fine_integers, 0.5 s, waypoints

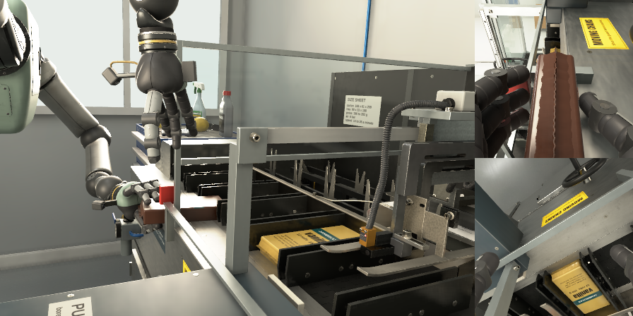R 348 -429 199, 8 -4 -100, 50 87 1, 105, tips 0 -62 145, 23 103 129, 0 61 146, -23 103 129. L 374 -224 17, 32 -95 1, 6 1 -100, 46, tips 0 33 145, 23 -31 147, 0 -31 147, -23 -31 147. Camera 209 -1025 292, 40 90 -18, 91 -40 4
34833,-42875,19864,7883,29518,-260,10500,0,-6193,14510,2303,10260,12924,0,6077,14639,-2303,10260,12924,37366,-22382,1743,-2694,20134,-20181,4569,0,3278,14511,2303,-3090,14688,0,-3061,14689,-2303,-3067,14660

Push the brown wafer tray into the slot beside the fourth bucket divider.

34772,-42856,19897,7883,29515,-259,10532,0,-6206,14474,2303,10182,12974,0,6082,14640,-2303,10182,12974,31047,-21614,2339,-2850,21298,-19334,3303,0,2656,14514,2303,-2342,14688,0,-2296,14690,-2303,-2418,14661
